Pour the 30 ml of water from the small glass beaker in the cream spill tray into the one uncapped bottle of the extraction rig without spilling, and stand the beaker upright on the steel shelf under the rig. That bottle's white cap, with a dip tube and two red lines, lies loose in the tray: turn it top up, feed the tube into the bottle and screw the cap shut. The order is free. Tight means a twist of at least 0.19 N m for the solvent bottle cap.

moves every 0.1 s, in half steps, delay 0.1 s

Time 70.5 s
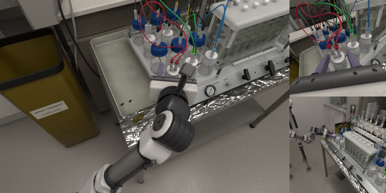C556 R520598337506526596600500494054e456645248

R494500501500474500460
R497502500500490500460
R500502500500498500460
R497502500499500502490
R499502502499500502490
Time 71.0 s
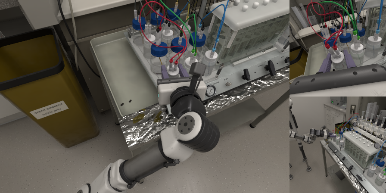C556 R519598337490526596599500510037e462642253

R497502500500500500490
R494506501
R492510501498504499500
R489516502497516500500
R488520503499532502500
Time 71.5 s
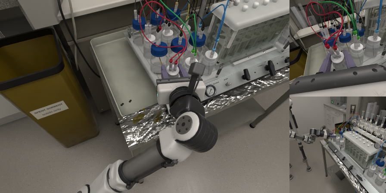C556 R519598337493526596600500507037e462643252

R489522505499552502500e435526443
R491524506498566503500
R494524505498574506500
R497524508497574508500
R496524509496572505500e450478481
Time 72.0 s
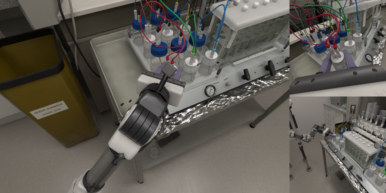C556 R520598337545525586589500454037e448646241

R496524512496572502500e473476500
R497524515498572503500e488468521
R497524518499572504500
R497524518500574503500
R498522516503570502500
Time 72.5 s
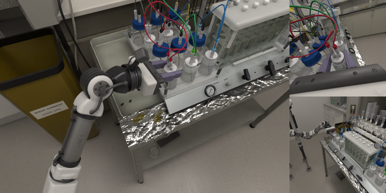C556 R523599337588526539541498409037e441637244

R497520515506556502500
R495520516506536502500
R496520519506518502500
hold
hold
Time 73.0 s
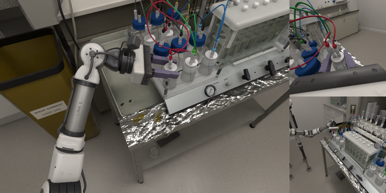C556 R523599335597525503503498400037e448626256

hold
R496510505e490500493
R497502490503496502517
R498500489503498502500
R499500492
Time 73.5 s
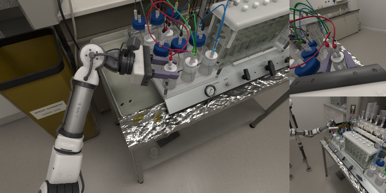C556 R523599334597526505505499400037e446626255

hold
hold
hold
R500500500500498500500
R499496502500484500500
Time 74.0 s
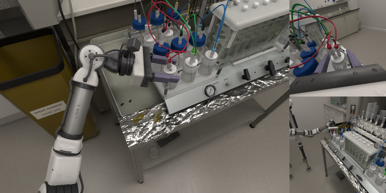C556 R523599334596526505505500400054e446627254

R498496503500466500500
R495496506500442500500
R494498508499422502500e460548436
R495496506500420500500e459532443
R495496504501426498500e481526462
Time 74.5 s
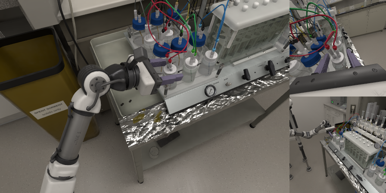C556 R522598335584527546548500412054e440635245

R495498504501434498500e497518480
R495498504501446498500
R495500504500462500460
R498500503500482500460
R499500502500494500460
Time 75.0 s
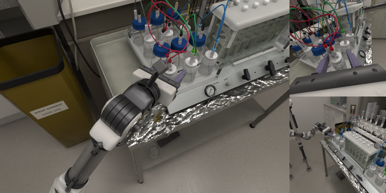C556 R521597336554526580582500443054e440640240

hold
R499502502500500500460
R499502502500500500490
R498504503500500500490
R495506504500500500490
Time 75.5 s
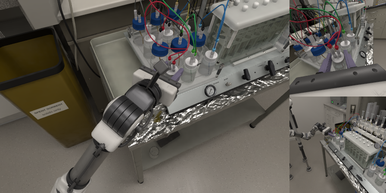C556 R521597336554526580583500444037e440640240

R491512509500506500500
R489518512499518502500
R488522516499534504500e491496496
R493524517500552507500e493486507
R494524518501564506500
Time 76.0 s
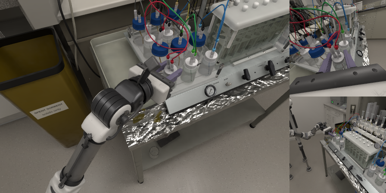C556 R521597336573525564566498425037e438639240

R497524518503570507500
R495522516503564507500
R494520515504552505500
R491518516505532504500
R490518517505514504500
